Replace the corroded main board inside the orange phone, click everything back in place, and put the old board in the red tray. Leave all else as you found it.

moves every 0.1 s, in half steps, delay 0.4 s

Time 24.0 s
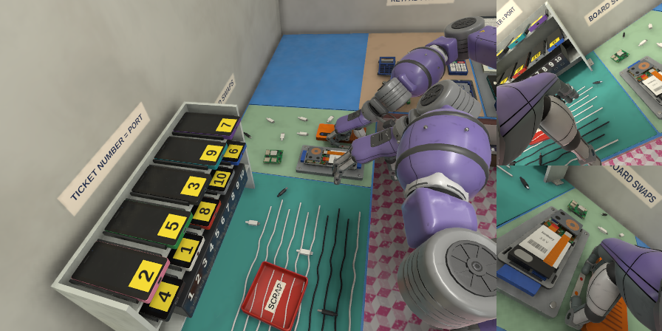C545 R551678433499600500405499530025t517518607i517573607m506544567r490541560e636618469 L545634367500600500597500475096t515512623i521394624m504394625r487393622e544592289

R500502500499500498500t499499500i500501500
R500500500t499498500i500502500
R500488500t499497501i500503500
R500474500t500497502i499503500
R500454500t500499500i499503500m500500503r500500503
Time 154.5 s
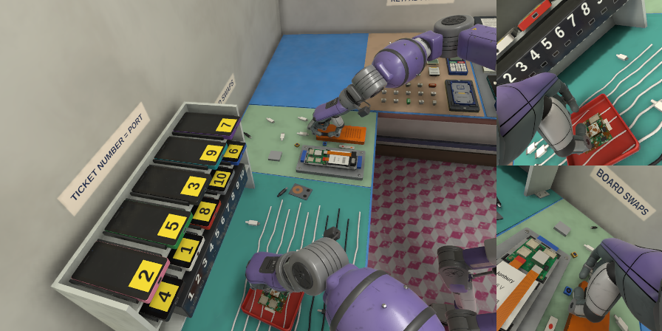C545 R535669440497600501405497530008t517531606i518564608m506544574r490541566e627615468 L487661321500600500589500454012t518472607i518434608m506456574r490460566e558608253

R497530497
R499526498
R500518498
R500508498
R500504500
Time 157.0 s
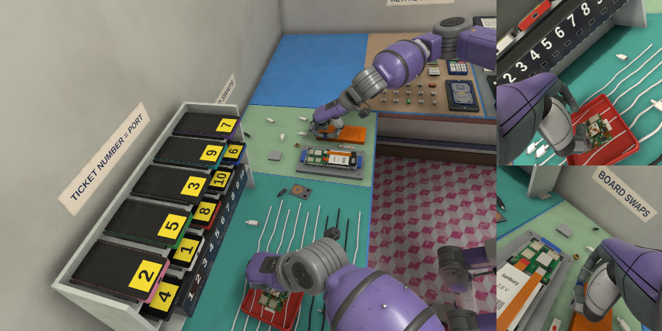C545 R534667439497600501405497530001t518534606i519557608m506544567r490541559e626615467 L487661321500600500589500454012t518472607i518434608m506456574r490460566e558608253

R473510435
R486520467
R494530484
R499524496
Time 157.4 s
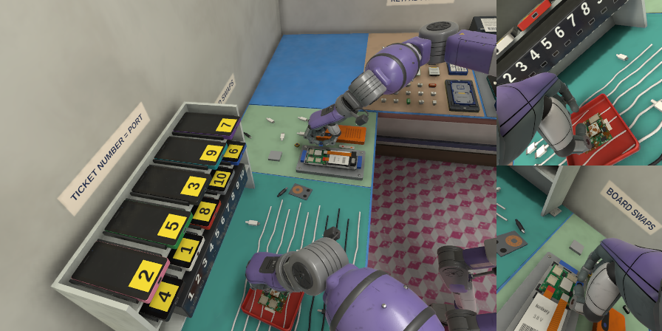C545 R528664423497600501405497530001t518534607i519557608m507544564r490542556e615615464 L487661321500600500589500454012t518472607i518434608m506456574r490460566e558608253

hold
hold
hold
R501504502500504500500
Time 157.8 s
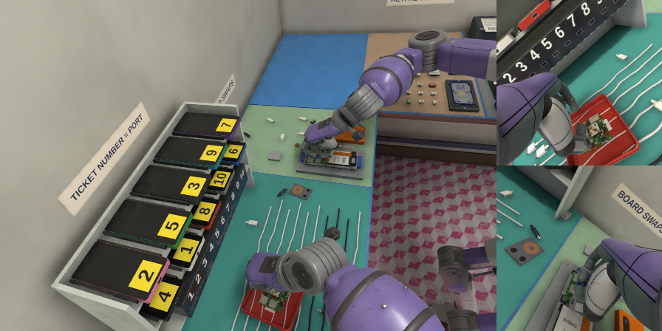C545 R526668417497600501405497530001t518534607i519557608m507544563r490543556e608619460 L487661321500600500589500454012t518472607i518434608m506456574r490460566e558608253

R500510502
R500512500
R500510500
R502508500
R500506500500502500500
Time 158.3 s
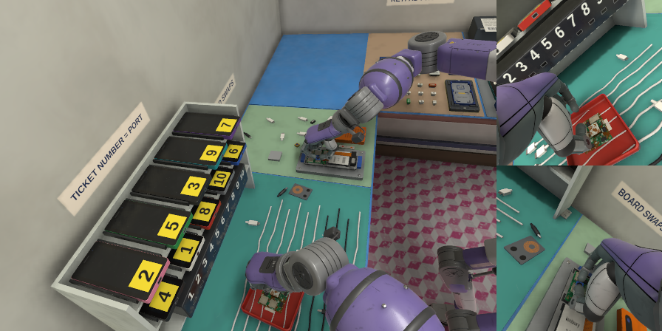C545 R526669417497600501405497532001t518534607i519557608m507544563r490543556e608619459 L487661321500600500589500454012t518472607i518434608m506456574r490460566e558608253

hold
hold
R502506499
hold
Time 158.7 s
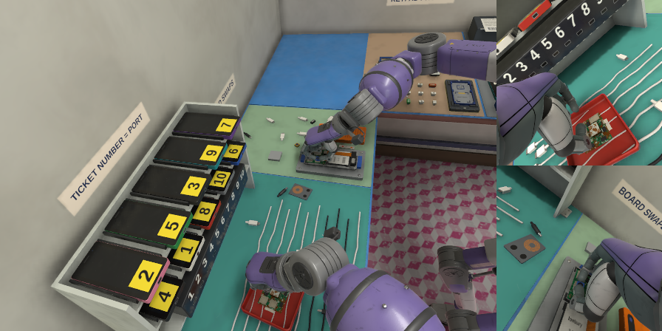C545 R526671417497600501405496532001t518534606i519557608m507544563r490543556e607620459 L487661321500600500589500454012t518472607i518434608m506456574r490460566e558608253

R502506499
hold
hold
hold
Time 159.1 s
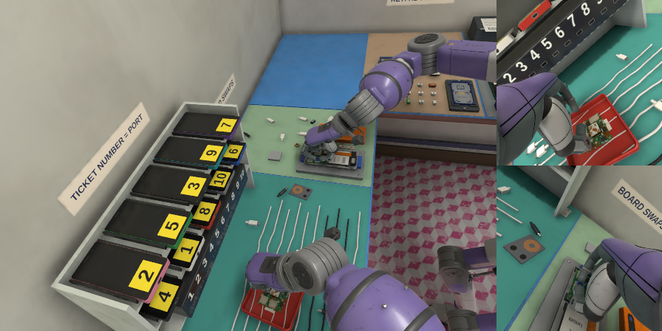C545 R526671417496600501406496533001t518534606i519557608m507544563r490543556e607620459 L487661321500600500589500454012t518472607i518434608m506456574r490460566e558608253

R500500500
R500496500
R500490500
R500486500
R500490502
Rt500504498i501495498m500501499
Rt499502499i500497499
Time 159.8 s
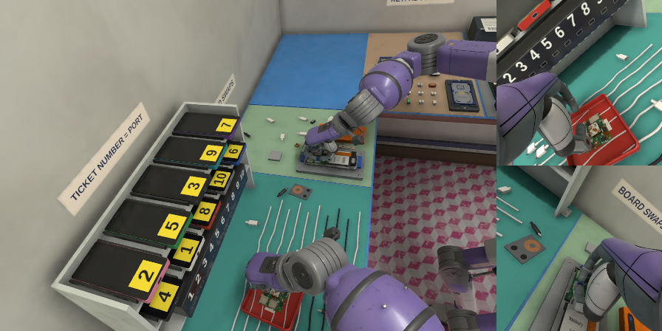C545 R526670416497600501406497533001t518534606i519557608m507544563r490543556e607620459 L487661321500600500589500454012t518472607i518434608m506456574r490460566e558608253

Rt499500502i500499502m500499512r501497510
Rt499502502
Rt500503502i500499501
R500498502t500496500i499506500m500501502
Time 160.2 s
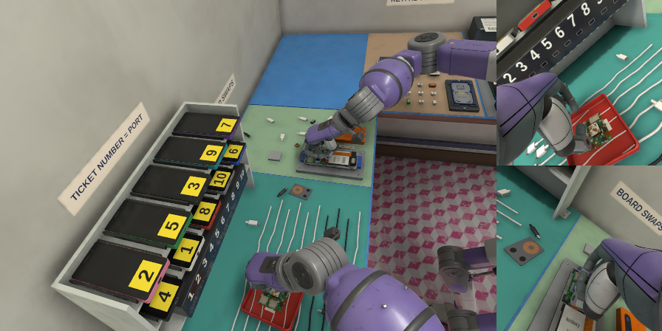C545 R526669417497600501406497533000t518540604i520552606m507545563r490543556e607620459 L487661321500600500589500454012t518472607i518434608m506456574r490460566e558608253

R501494504500498500500t500490501i498511500
R504490507
R504488509500496500500t500495500i499506500
R504490509
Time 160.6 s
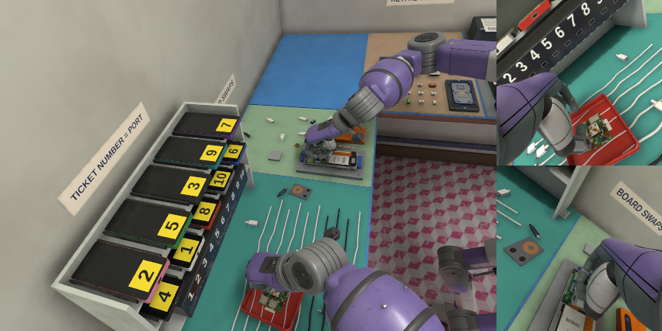C545 R526669417497600501406497533000t518540607i519552608m507543574r491540566e607620459 L487661321500600500589500454012t518472607i518434608m506456574r490460566e558608253

hold
hold
R500500500
hold
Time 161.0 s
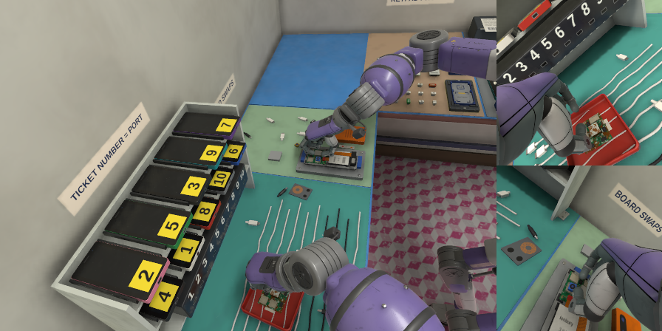C545 R526667418497600501405496531007t518531607i518563608m507544574r491540566e609619460 L487661321500600500589500454012t518472607i518434608m506456574r490460566e558608253

R496502499
R486508499499500498500
R480514499499500496500
R481516501499500496500
R490516499499500496500
R496514499
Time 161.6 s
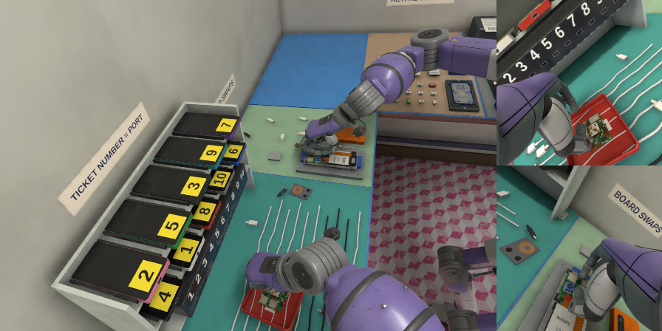C545 R526666419497600501405496531008t518531607i518564608m507544574r491540566e609618460 L487661321500600500589500454012t518472607i518434608m506456574r490460566e558608253

R499510498
R499510498
R499510498t500498501
R500508498
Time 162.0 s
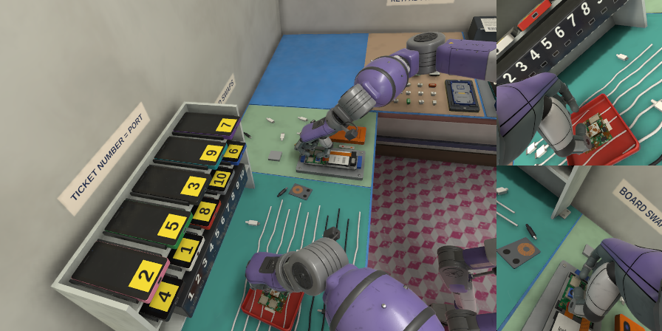C545 R523669419500600500405500531008t518531606i518564608m507544574r491540566e606619458 L487661321500600500589500454012t518472607i518434608m506456574r490460566e558608253

R500508498
Rt499498502
Rt499497503
hold
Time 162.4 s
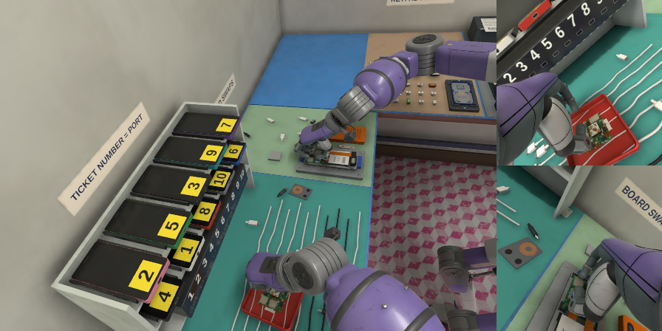C545 R522670418500600500405500531007t518532605i518564608m507544574r491540566e605620458 L487661321500600500589500454012t518472607i518434608m506456574r490460566e558608253

R501506502
R501504502
R502498500t499497503
R504492501
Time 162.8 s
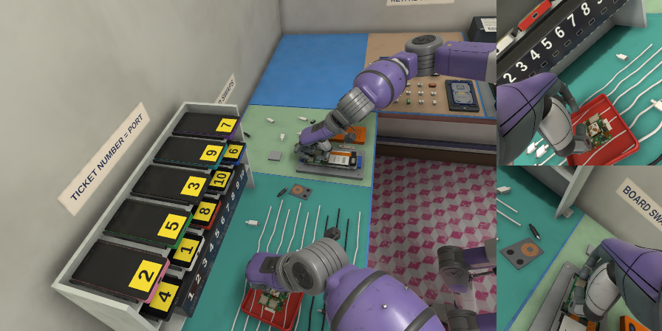C545 R522670417500600500405500531007t518531605i518564608m507544574r491540566e605620458 L487661321500600500589500454012t518472607i518434608m506456574r490460566e558608253

R510488502501500502500
R517486506501500504500
R521486507500500506500t500501499
R519490505501500504500t501502498
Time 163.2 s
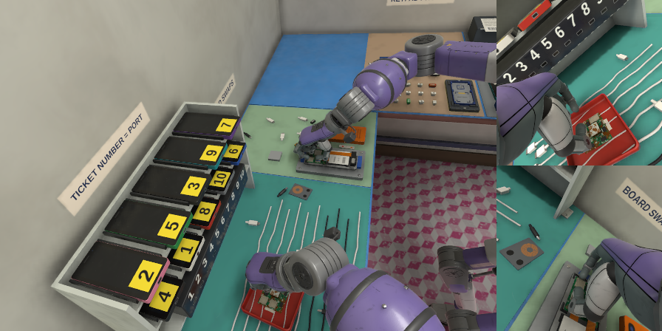C545 R522670417500600500405500531008t518531606i518564608m507544574r491540566e605620458 L487661321500600500589500454012t518472607i518434608m506456574r490460566e558608253

R510494502
hold
hold
hold
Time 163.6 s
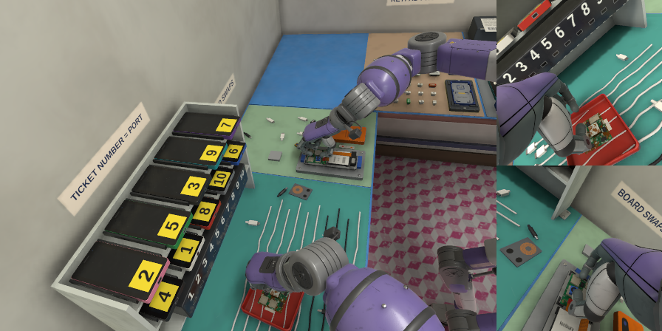C545 R525667418498600501405498531010t517529608i518564608m507544574r491540566e608619460 L487661321500600500589500454012t518472607i518434608m506456574r490460566e558608253

R499500498507498498500
R499502496516498496500
R498502493524496494500
R498502493529496493500e464490481
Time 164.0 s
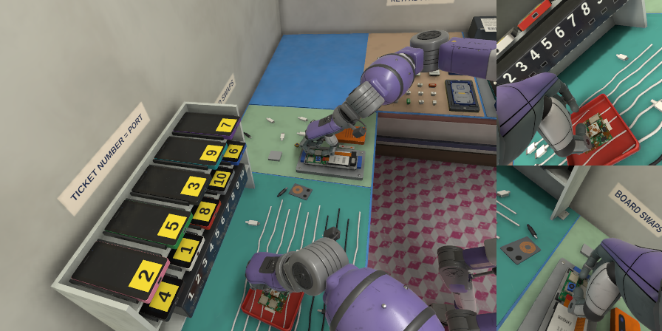C545 R526667418497600501405497531008t518530606i518564608m507544574r491540566e609619460 L487661321500600500589500454012t518472607i518434608m506456574r490460566e558608253

R496500493531496491500
R498502493529496491500
R500508494520498493500
R499516496514498495500
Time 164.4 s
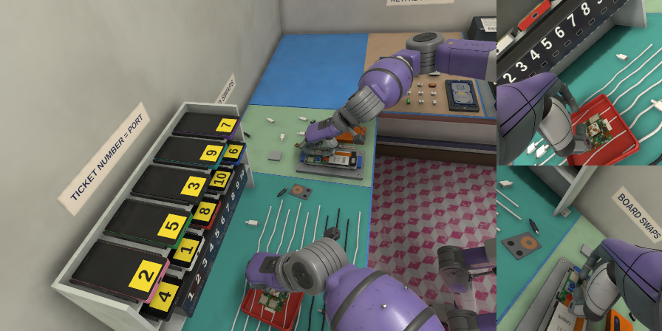C545 R526667418500599513404496528008t518530606i518564608m507544574r491540566e606619458 L487661321500600500589500454012t518472607i518434608m506456574r490460566e558608253

R499518498
R500516500
R502510500
hold
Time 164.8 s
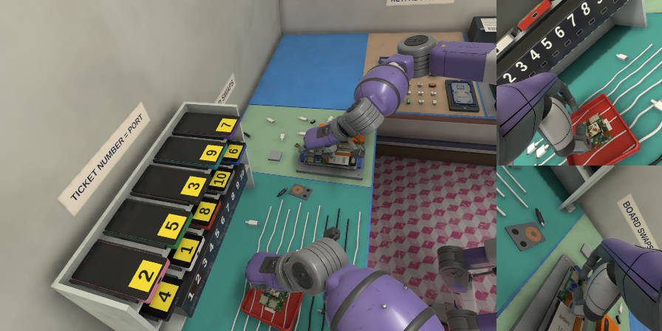C545 R526668417505595531403497526008t518530606i518564608m507544574r491540566e598618454 L487661321500600500589500454012t518472607i518434608m506456574r490460566e558608253

hold
hold
Rt500504500i501495500
R498502500
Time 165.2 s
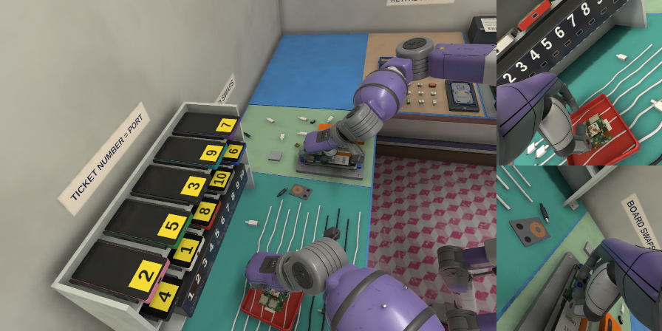C545 R526670418505594532403497525008t518530606i518564608m507544574r491540566e597619453 L487661321500600500589500454012t518472607i518434608m506456574r490460566e558608253

Ri501495500
R500502500t500502500i501495500
Rt500502500i500495500
Rt500499499i500498498
Rt500501498i500497497m500500498r500501498
Rm500500497r500500497
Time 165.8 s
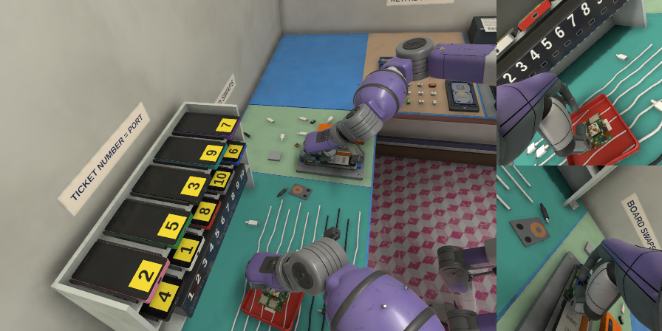C545 R526671417505595532403497525002t518534606i519559608m507544574r491540566e597619453 L487661321500600500589500454012t518472607i518434608m506456574r490460566e558608253

R500500500498500500500t501504499i501496499m500500497
R500498502489502503500m500500497r500500497
R500494502478504507500t501505498i501494498m500500497r500500497
R501494504471506509500t501506497i501494497m500500497r500500497
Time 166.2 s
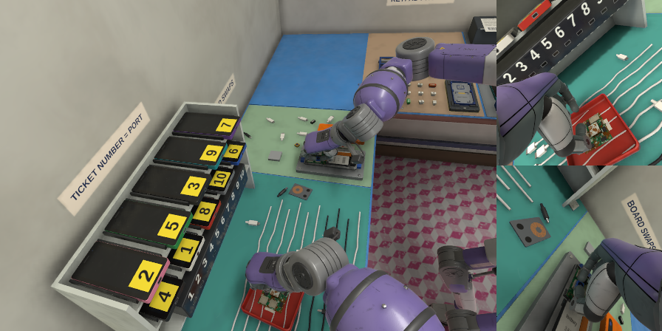C545 R526671417505595532403497525002t517533606i518557608m507544574r491540565e597619453 L487661321500600500589500454012t518472607i518434608m506456574r490460566e558608253

R501494504470506511500t500507497i501493496m500500497r500500497
R501496504470504511500e537498524
R501496502473504508500m500500497r500501498
R501498502483502504500
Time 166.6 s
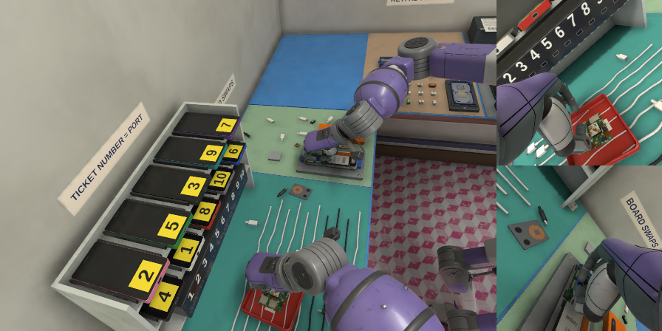C545 R526670417504597525404497527001t518534606i519557608m507544569r491540561e600619454 L487661321500600500589500454012t518472607i518434608m506456574r490460566e558608253

R500500500493502502500m500500497r499501498
R500500500
hold
Rt501506497i501495497m500501499r500501500
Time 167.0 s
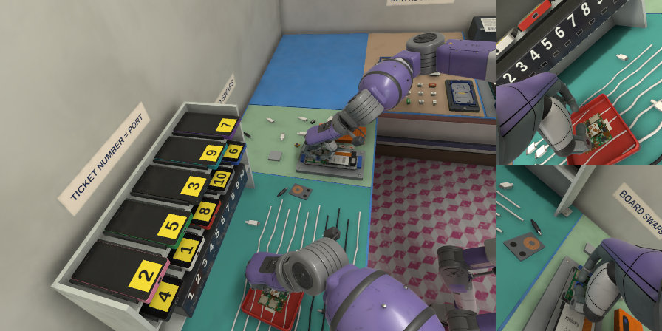C545 R526670417498600504405496531001t518534607i519556608m507544566r491540558e607620459 L487661321500600500589500454012t518472607i518434608m506456574r490460566e558608253

Rt500502499i500498499m500501500
R500502500t500499500i500501500m500500501r500500501
Rt500498500r500499500
Rt500497500i500503500
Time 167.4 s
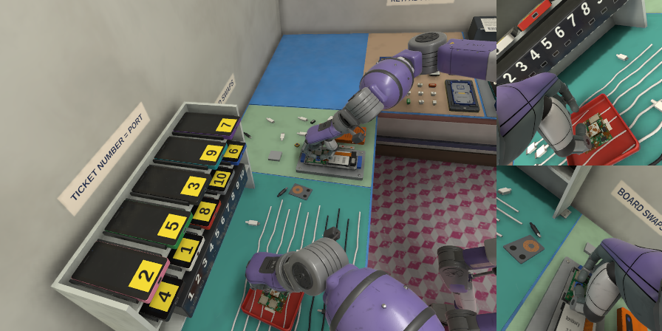C545 R526670417496600501405496532001t517534607i518556608m507544563r490541556e608620459 L487661321500600500589500454012t518472607i518434608m506456574r490460566e558608253

Rt500496500i499507500m500499504r500499503
Rt500498500m500500506r500499505
Rm500500506r500499506
Rt500501500m499500506r500500505
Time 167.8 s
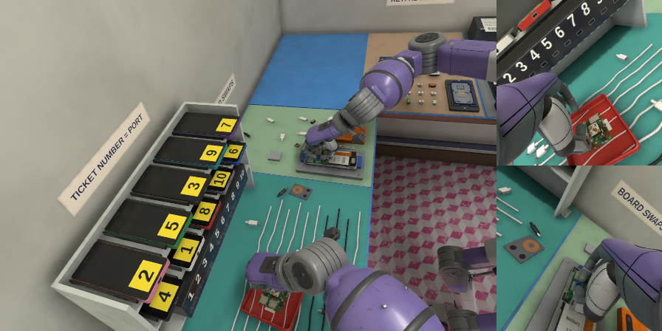C545 R526670417496600501405496532003t517533607i518557608m507544564r490542557e608620459 L487661321500600500589500454012t518472607i518434608m506456574r490460566e558608253

Rr500500504
hold
Rm500500501
R500498500m500500501
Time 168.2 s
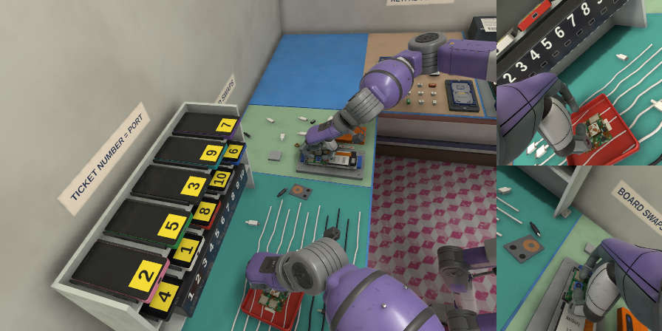C545 R526670417496600501405496532009t517530607i518564608m507544569r490540562e608620459 L487661321500600500589500454012t518472607i518434608m506456574r490460566e558608253

R497494503
R494490507499498498500
R488492515499498496500
R484498521497498495500
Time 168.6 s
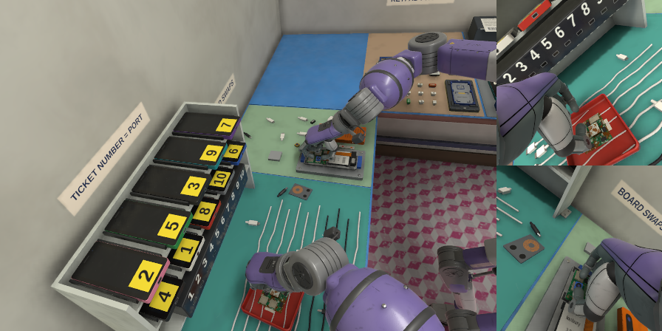C545 R526670417497600501405496532008t517530607i517564608m506543573r490540565e608620459 L487661321500600500589500454012t518472607i518434608m506456574r490460566e558608253

R488502514499500496500
hold
R500500500
hold
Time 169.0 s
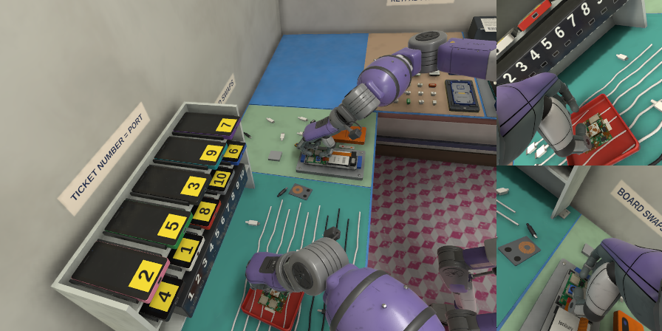C545 R524668419498600501405498531008t517530607i517564608m506543574r490540565e608619459 L487661321500600500589500454012t518472607i518434608m506456574r490460566e558608253

hold
R500504498
R500506498
R501508496
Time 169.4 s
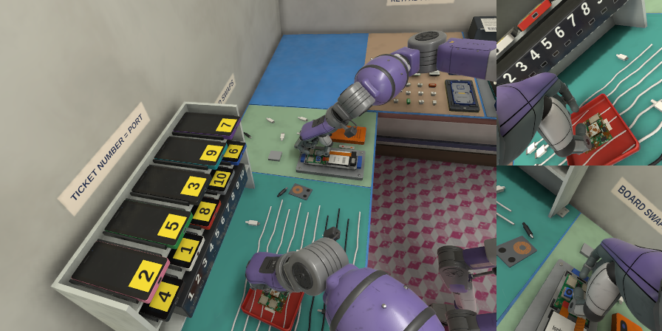C545 R523669420500600500405500531008t517530607i517564608m506543574r490540565e607619459 L487661321500600500589500454012t518472607i518434608m506456574r490460566e558608253

R499506498
R499504496i500499499
R499506498
R499506498
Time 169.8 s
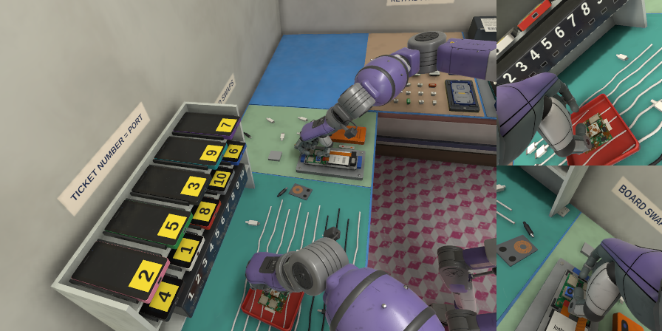C545 R523669420500600500405500531008t517531607i517564608m506543574r490540565e607619459 L487661321500600500589500454012t518472607i518434608m506456574r490460566e558608253

R499508498t501499501
R499510496
hold
Rt502498502
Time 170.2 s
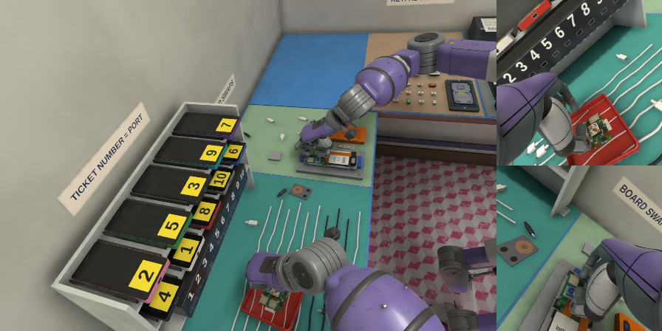C545 R523670420500600500405500531007t517531606i518564608m506543574r490540565e607619459 L487661321500600500589500454012t518472607i518434608m506456574r490460566e558608253

hold
Rt503498502
R500506498t502498502
hold
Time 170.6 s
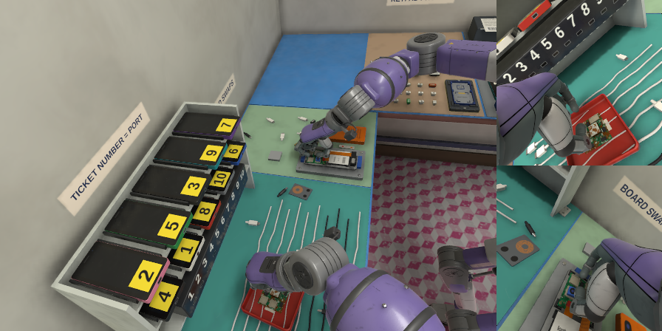C545 R523670420500600500405500531007t516532605i518564608m506543574r490540565e607620459 L487661321500600500589500454012t518472607i518434608m506456574r490460566e558608253

Rt501498503
hold
R500502500
R499500498
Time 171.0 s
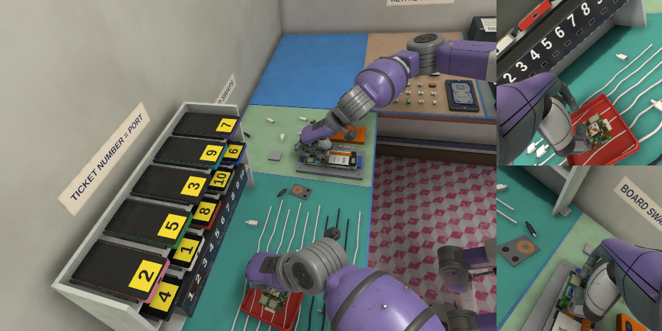C545 R523670419500600500405500531008t518531606i518564608m506543574r490540565e606620459 L487661321500600500589500454012t518472607i518434608m506456574r490460566e558608253

R497502495t501497502
R496504491
R498510493
R501516496t500498501
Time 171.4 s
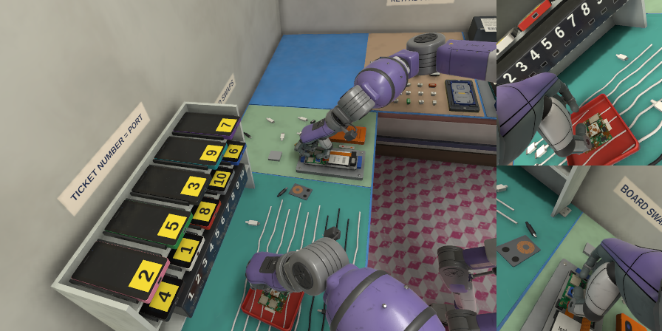C545 R523670419500600500405500531007t518531607i518564608m506543574r490540565e606620459 L487661321500600500589500454012t518472607i518434608m506456574r490460566e558608253

R502520500
R502524500
Rt501498503
hold
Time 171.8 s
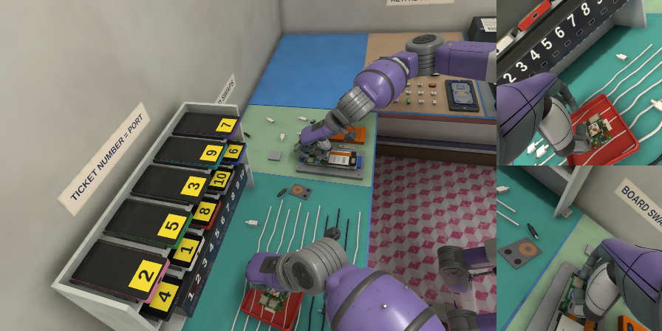C545 R522670418500600500405500531008t518530606i518564608m506543574r490540565e605620458 L487661321500600500589500454012t518472607i518434608m506456574r490460566e558608253

hold
R501504502t502497504
R499488504500498500500t502497505
R496472509500488502500
R491462518500476502500e516470517
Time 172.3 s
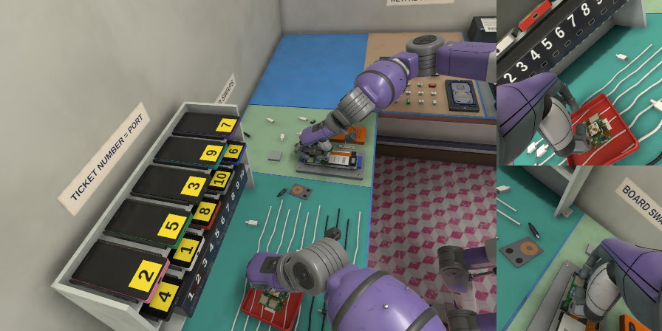C545 R523671418500600500405500531008t517531604i518564608m506543574r490540565e606621458 L488661321500600500589500454012t518472607i518434608m506456574r490460566e558608253

R485472533500458500500t499501498
R480490548500442502500t499502497
R475498558500432502500
R475500560499430504500
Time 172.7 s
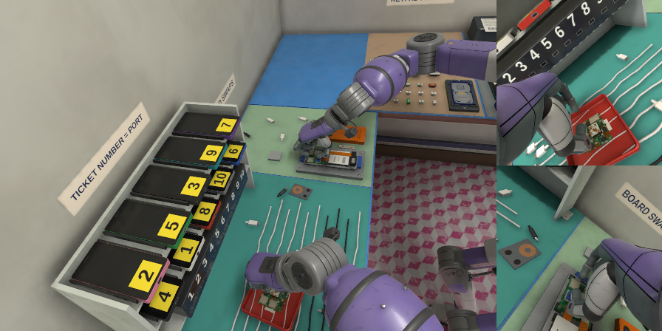C545 R522667419500600500403500525010t519528609i518564608m506543574r490540565e606619459 L487661321500600500589500454012t518472607i518434608m506456574r490460566e558608253

R473498559499428504500
R473500557499430504500
R475502549499436504500
R482506537500448502500
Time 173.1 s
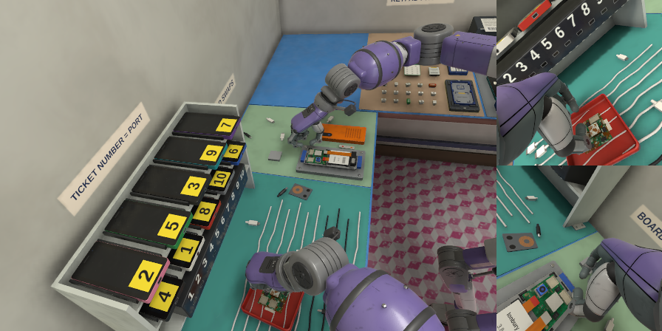C545 R518665429500600500401500484009t518530607i518564608m506543574r490540565e611615462 L487661321500600500589500454012t518472607i518434608m506456574r490460566e558608253

R490516522500466502500
R495526511501484502500
R499524504502496500500
hold
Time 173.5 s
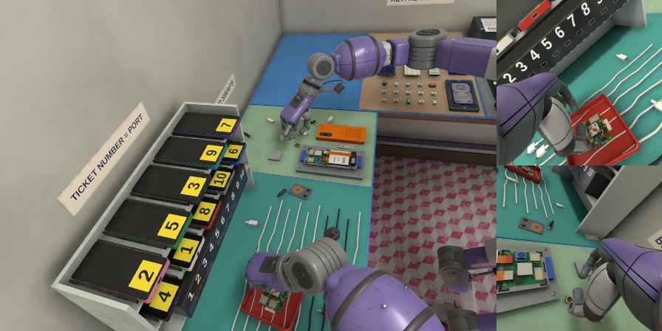C545 R512665440498600498419497441009t518530606i518564608m506543574r490540565e606616459 L487661321500600500589500454012t518472607i518434608m506456574r490460566e558608253

hold
hold
R504512499500502500500
R507526498
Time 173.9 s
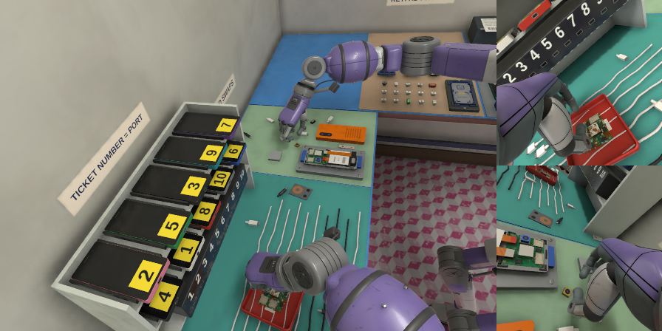C545 R511669442497600497426496433009t518530606i518564608m506543574r490540565e602619456 L487661321500600500589500454012t518472607i518434608m506456574r490460566e558608253

R507534498500502500500
R502530499500502500500
R502526499
R500518498
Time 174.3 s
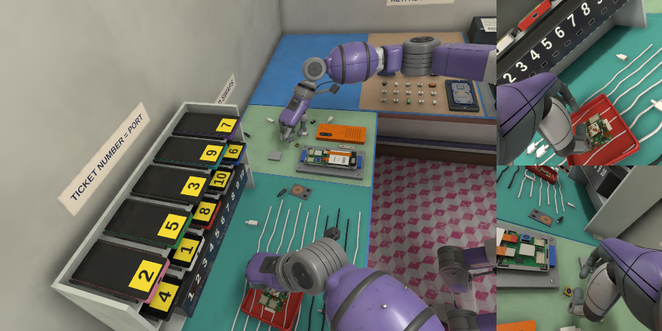C545 R512671442497600498426497433009t518530606i518564608m506543574r490540565e602619456 L487661321500600500589500454012t518472607i518434608m506456574r490460566e558608253

hold
hold
hold
R500502500t500504500i501495500
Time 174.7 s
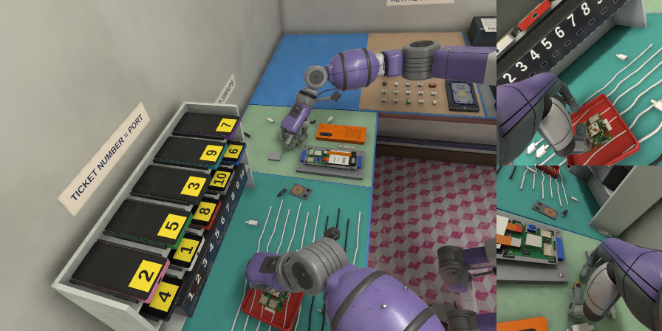C545 R513676441497600498425496434009t518530606i518564608m506543574r490540565e603622456 L487661321500600500589500454012t518472607i518434608m506456574r490460566e558608253

hold
Rt500504500i501495500
Ri500495500
Rt499502500i500495500
Rt500499499i500499499
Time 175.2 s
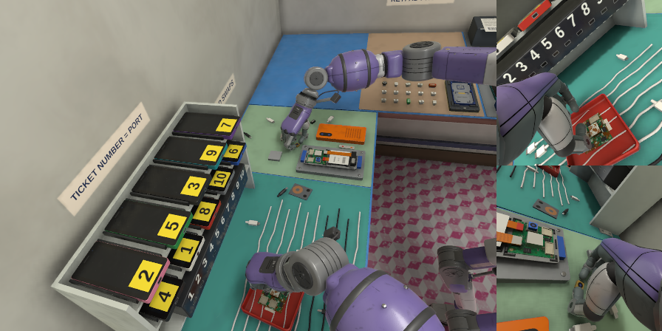C545 R513677441497600498425497434005t518532606i518561608m506543574r490540565e603623455 L487661321500600500589500454012t518472607i518434608m506456574r490460566e558608253

Rt500502497i500497497m500500499r500500499
Ri501498498m500500497r500500497
Rt501505498i501496498
R500492500i501494498m500500497r500500497
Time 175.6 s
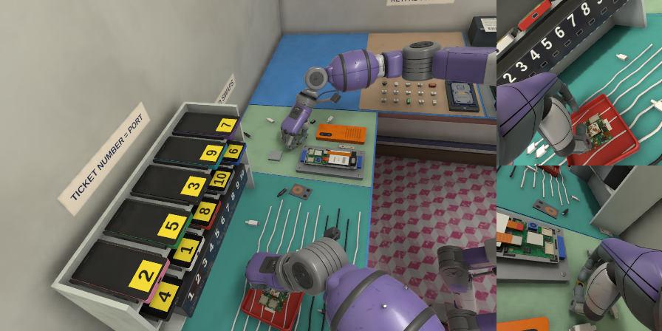C545 R513677441497600498425496434002t517533607i518558609m506543574r490540565e603623455 L487661321500600500589500454012t518472607i518434608m506456574r490460566e558608253

R500480500m500500497r500500497
R500462502t500506497i501493497m500500497e502476509
R500448500m500500497r500501497
R502444490500494500500
